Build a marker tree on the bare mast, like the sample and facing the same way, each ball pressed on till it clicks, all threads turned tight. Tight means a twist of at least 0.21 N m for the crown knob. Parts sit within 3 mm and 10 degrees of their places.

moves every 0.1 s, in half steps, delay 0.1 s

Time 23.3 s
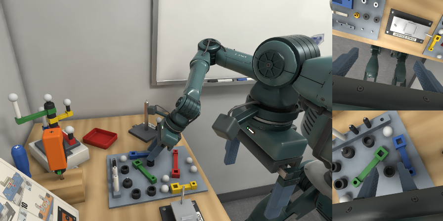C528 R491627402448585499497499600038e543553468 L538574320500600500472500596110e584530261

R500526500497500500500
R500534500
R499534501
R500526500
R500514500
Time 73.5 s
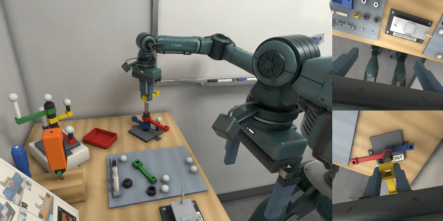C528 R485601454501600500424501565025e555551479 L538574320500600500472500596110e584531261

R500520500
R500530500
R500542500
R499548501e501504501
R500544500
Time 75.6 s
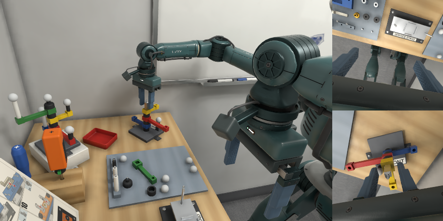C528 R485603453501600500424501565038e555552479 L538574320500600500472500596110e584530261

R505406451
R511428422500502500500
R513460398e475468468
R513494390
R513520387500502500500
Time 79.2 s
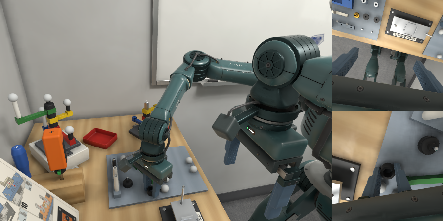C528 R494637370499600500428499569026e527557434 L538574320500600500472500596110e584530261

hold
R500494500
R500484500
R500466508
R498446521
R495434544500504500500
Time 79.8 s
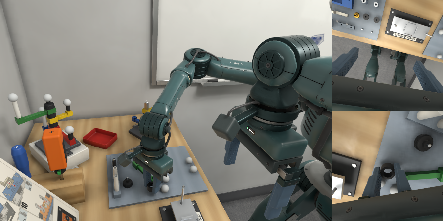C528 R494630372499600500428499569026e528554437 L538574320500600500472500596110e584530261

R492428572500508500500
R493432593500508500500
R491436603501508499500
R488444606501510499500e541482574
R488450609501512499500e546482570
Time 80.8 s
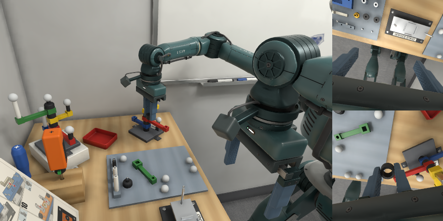C528 R489600428499600499442500582026e549548474 L538574320500600500472500596110e584530261

R490470607501508499500
R491478595501506501500
R492486580501506501500
R493496559e513496510
R495502538e508496506
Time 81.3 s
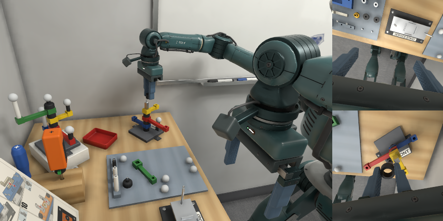C528 R487595452500600500447500585026e556550480 L538574320500600500472500596110e584530261

R497504523
R498504510
hold
hold
R494504497
R489510494
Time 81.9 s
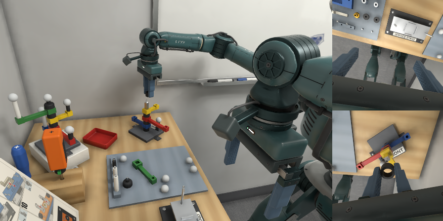C528 R486596455499600500447499585026e557550480 L538574320500600500472500596110e584530261

R487514493
R492514494
R497516497
R500520500
R500520500
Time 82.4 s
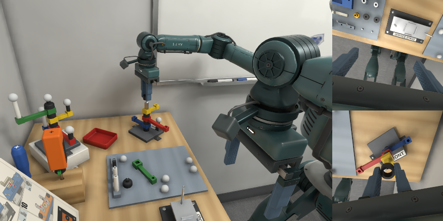C528 R484600454499600500447499585026e555550479 L538574320500600500472500596110e584530261

R500522500
R500534500
R500544500
R500536500
R500520500
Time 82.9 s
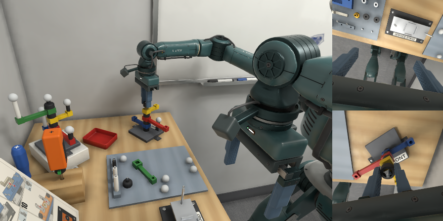C528 R484608454499600500447499585026e555552480 L538574320500600500472500596110e584530261

R500508500
hold
hold
R500502500499502499512
hold
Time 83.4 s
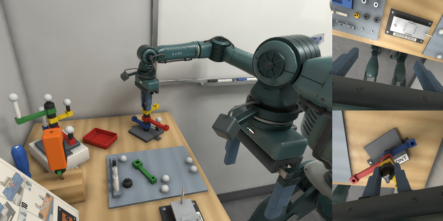C528 R484610454499600500448500585031e555553480 L538574320500600500472500596110e584530261

R500500500500500500500
hold
R496498499
R487494493
R476492478500492500500
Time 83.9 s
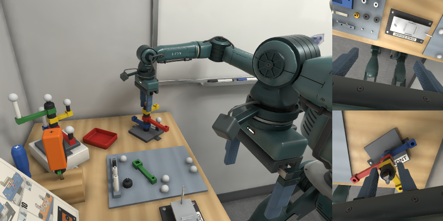C528 R483610453499600500448500585038e554553479 L538574320500600500472500596110e584530261

R468490461500480500500
R467496440500460500500
R474508422500438500500
R484518412500424500500
R496524415501418501500e471496464
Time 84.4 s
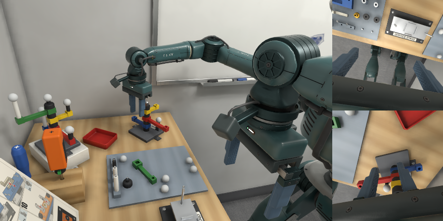C528 R476611436500600500416500554038e544551468 L538574320500600500472500596110e584530261

R503526422501418501500e475500468
R505528428499420501500e479504473
R511532428499418499500
R512534427500418500500
R512536427499424501500
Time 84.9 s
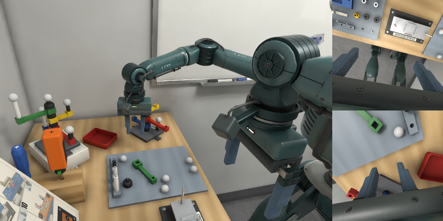C528 R478619415500600501402500480038e537553460 L538574320500600500472500596110e584530261

R512538429499432501500
R512536438500444500500
R511532451500460500500
R506524463500476500500
R502516479500490500500
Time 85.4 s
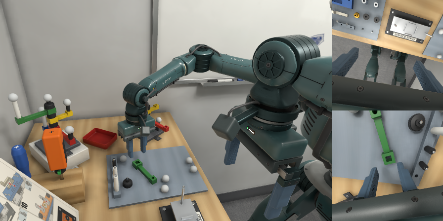C528 R481628400500600500421500438038e533556452 L538574320500600500472500596110e584530261

R500508489
hold
hold
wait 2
R500512503
R501526504
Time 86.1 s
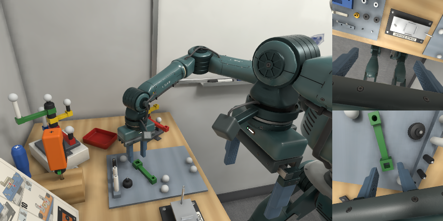C528 R481629399499600500422500437038e532557451 L538574320500600500472500596110e584530261

R501534504
R501534501e496506493
R500526500e496506493
R499512499e500508500
R500506500e500504500
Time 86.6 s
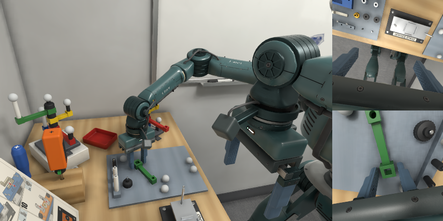C528 R481636399500600500422500437038e532559450 L538574320500600500472500596110e584530261

R500502500e500500500
Re501500501
hold
R500500500500500500462
R500500500
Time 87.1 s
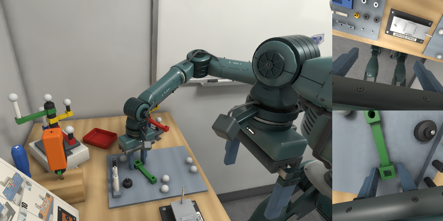C528 R481637399499600500422500437038e532560450 L538574320500600500472500596110e584530261

hold
hold
R500498500
R500488500
R501476504500502500500
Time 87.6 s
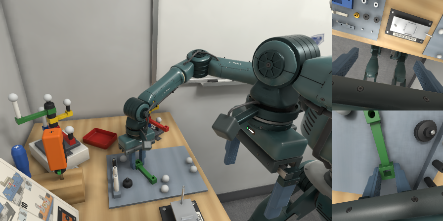C528 R481637399500600500422500437025e532559450 L538574320500600500472500596110e584530261

R503460520500510500500
R505446537499522499500
R509432561499542499500
R511424581500562500500
R514426589500574500500e547468563
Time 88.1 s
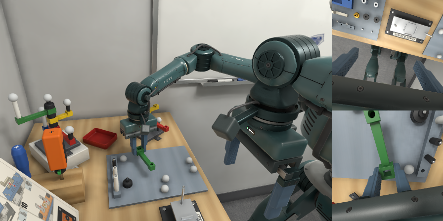C528 R482623410499600500409499458025e538554462 L538574320500600500472500596110e584530261

R514430592501582499500
R513434594501586499500
R513438596501586499500
R513444596501578499500
R513450591501566499500
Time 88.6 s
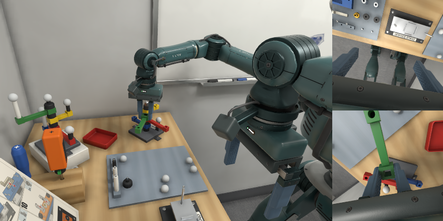C528 R486605435499600500406499534025e551550476 L538574320500600500472500596110e584530261

R512462578501550499500
R510474565500536500500
R506490547500520500500
R502500531500510500500
R500502514
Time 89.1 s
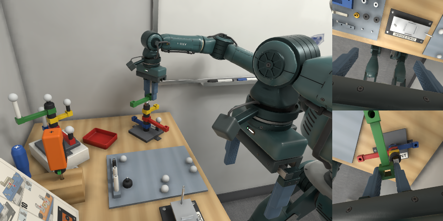C528 R489597453500600500424500565025e558551482 L538574320500600500472500596110e584530261

R500500506
hold
hold
hold
R490504498501500501500
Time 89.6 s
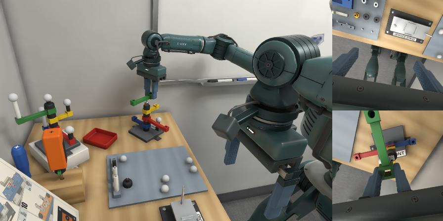C528 R489597454500600500424500565025e558552482 L538574320500600500472500596110e584530261

R480506497
R479508498
R486508500
R494512500
R499518499500498500500
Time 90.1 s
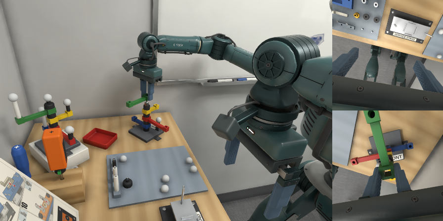C528 R485600454499600501424499565025e555551480 L538574320500600500472500596110e584530261

R500520500
R499520501
R500524500
R500526500
R500518500
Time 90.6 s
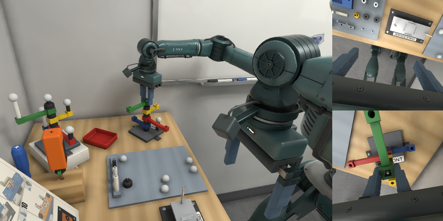C528 R485606454499600501424499565025e555553480 L538574320500600500472500596110e584530261

hold
hold
R500502500500500500512
hold
hold
hold
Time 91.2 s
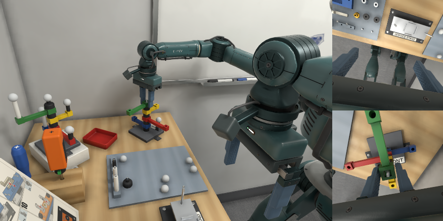C528 R485607454499600501424499565037e556553480 L538574320500600500472500596110e584530261

R500494500e497488497
R500484500e497488497
R499466499500498500500
R500448500500494500500
R500422494500482500500
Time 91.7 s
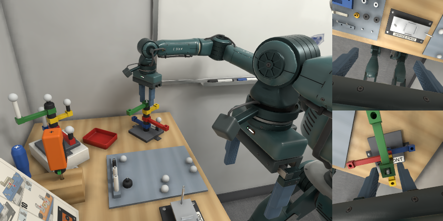C528 R485602454499600501423499564037e555551480 L538574320500600500472500596110e584530261

R500402489500462500500
R498396475500444500500
R494404453500432500500
R493434429501424499500e471460459
R490474409500418500500e470470457
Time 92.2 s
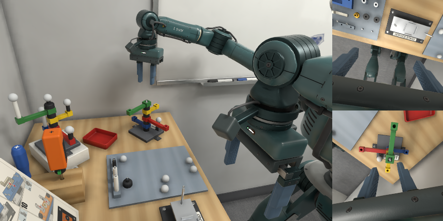C528 R484576446499600500403499523037e550541472 L538574320500600500472500596110e584530261

R489514402500416500500
R489540405500416500500
R490552409500416500500
R490558415500416500500
R490564418500416500500
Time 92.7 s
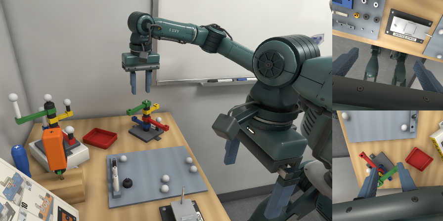C528 R481583421499600500415500447037e541542462 L538574320500600500472500596110e584530261

R491570419499416499500
R491576419497418500500e470520457
R490578421499424501500
R490580421499432501500
R491582419500438500500
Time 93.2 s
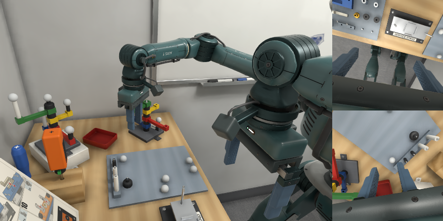C528 R478603399500600500475500403037e532549449 L538574320500600500472500596110e584530261

R491578428500456500500
R493572435499476501500
R494560445499492501500
R495546457
R496532470
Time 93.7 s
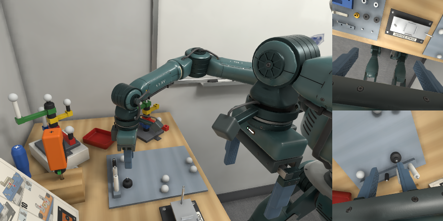C528 R476622381500600500503500400037e527557434 L538574320500600500472500596110e584530261

R497520483
R499510490
hold
hold
hold
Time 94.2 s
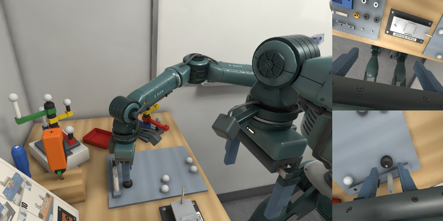C528 R476626377500600500503500400037e526559432 L538574320500600500472500596110e584530261

R500516503500500500504
R499532504
R499544504501500499500
R499544501
R499534501
